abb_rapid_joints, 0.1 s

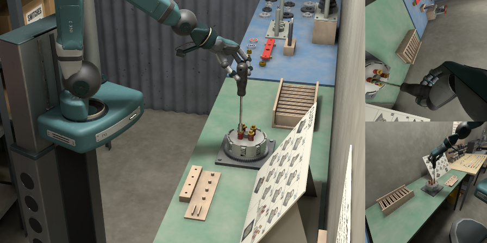R joints -41 -7 134 0 -55, 429 291 285, 65 -10 -75, 14 99 0, 25, tips 15 25 124, 24 64 125, 6 66 125. Torso joints 663. Base. Camera 1182 -1097 1041, -50 71 -50, 83 56 -2
MoveAbsJ [-40.6,-6.6,133.9,-0.2,-55.4], vmax, fine, tool0;
g_MoveTo 24.7;
Set_thumb [15.1,25.5,124.0];
Set_index [23.5,64.4,125.3];
Set_middle [5.9,66.0,125.0];
Set_torso [663.0];
Set_base [0.0,0.0,0.0];

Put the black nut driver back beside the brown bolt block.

MoveAbsJ [-40.5,-7.4,133.3,1.1,-55.5], vmax, fine, tool0;
g_MoveTo 9.9;
Set_thumb [16.2,42.4,119.3];
Set_index [22.1,55.0,122.4];
Set_middle [5.6,58.0,122.0];
Set_base [0.0,0.1,0.0];
